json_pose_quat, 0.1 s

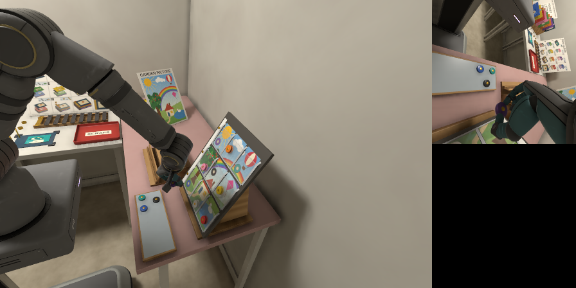R 450 19 121, 42 1 -91, -52 82 -23, 11, tips 14 22 91, 15 55 91, 6 36 58. Base. Camera 333 -450 611, 39 73 -56, 91 -40 11
{"arm": {"position": [0.450, 0.019, 0.121], "rotation": [0.206, -0.293, 0.932, -0.059], "gripper": 0.011, "thumb": [0.014, 0.022, 0.091], "index": [0.015, 0.055, 0.091], "middle": [0.006, 0.036, 0.058]}, "base": [0.000, 0.000, 0.000]}

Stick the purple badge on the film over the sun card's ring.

{"arm": {"position": [0.489, 0.031, 0.157], "rotation": [0.299, -0.286, 0.906, -0.090], "gripper": 0.009, "thumb": [0.014, 0.024, 0.090], "index": [0.015, 0.053, 0.090]}}
